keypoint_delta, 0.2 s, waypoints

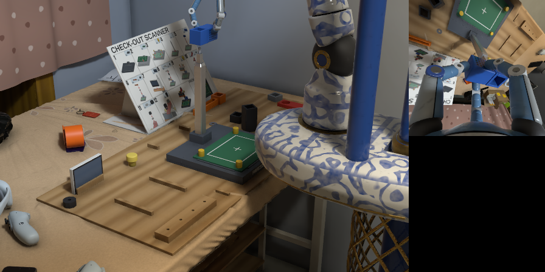R 11 467 1737, -14 97 -20, -56 -24 -80, 36, tips 0 -24 144, 24 12 145, -25 12 145. Base. Camera 829, 0 42 91, 100 1 0

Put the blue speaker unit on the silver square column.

R500515500492496488508504512t500509496i482492492m518492492 B499500500
